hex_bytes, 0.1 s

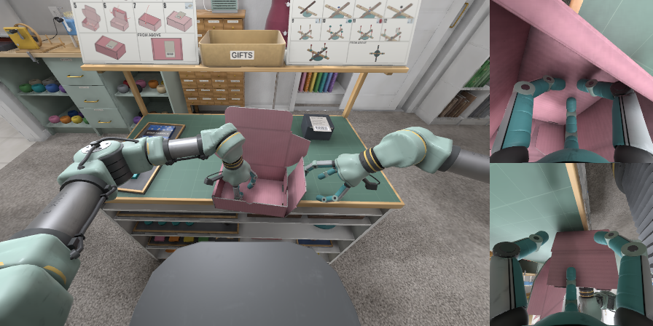R 224 454 353, -56 80 21, -65 -27 -71, 80, tips 0 -48 147, 41 24 147, -42 24 147. L -13 533 382, 14 99 7, -80 7 60, 29, tips 0 18 140, 16 -10 141, -26 -15 146. Base. Head 0 46. Camera 545, 0 72 69, 100 0 0

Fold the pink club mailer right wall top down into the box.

79885886885485F7C65CF8007ED7FA81580A8007E480D7FA800800800800800800AED800800800800800800800800800800800800800800
